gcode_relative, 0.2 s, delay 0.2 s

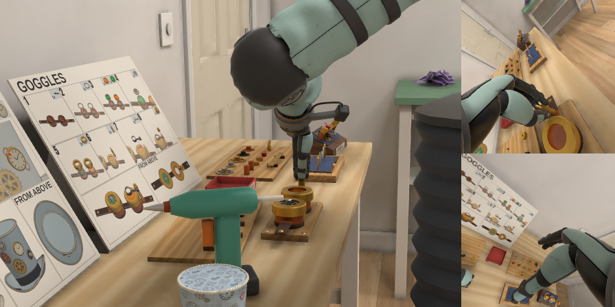R 405 1 406, 0 0 -100, 100 0 0, 81, tips 13 -10 103, 18 89 104, 3 90 105. L 373 67 70, 0 0 -100, -51 86 0, 4, tips 13 -30 104, 21 -47 105, 5 -47 105. Camera -214 1082 374, 57 -79 -22, -81 -58 -3

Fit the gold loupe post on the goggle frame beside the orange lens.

T2 G91 G1 X-0.8 Y0.0 Z-5.6 A0.0 B0.0 C0.0 S0.0
